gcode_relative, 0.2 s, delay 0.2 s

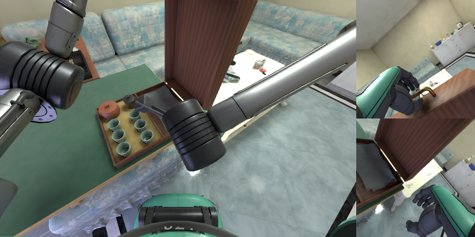R 333 -59 894, 0 1 -100, 84 -55 -1, 45, tips 15 17 124, 21 77 126, 4 77 125, -12 77 121, -28 79 109. L 644 -80 1189, 29 -46 -84, -46 70 -54, 26, tips 15 -26 124, 21 -67 126, 4 -67 125, -12 -68 121, -27 -70 109. Base. Head 0 42. Camera 171 0 1212, 59 0 -81, 0 -100 0

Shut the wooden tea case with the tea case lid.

T1 G91 G1 X0.0 Y0.0 Z0.0 A0.0 B0.0 C0.0 S44.5
T2 G91 G1 X0.0 Y0.0 Z0.0 A0.0 B0.0 C0.0 S10.8
T2 M100 (thumb) 0.1 -2.9 0.0
T2 M100 (index) 0.0 4.2 0.0
T2 M100 (middle) 0.0 3.3 0.1
T2 M100 (ring) 0.0 4.2 0.0
T2 M100 (little) -0.1 4.2 0.0
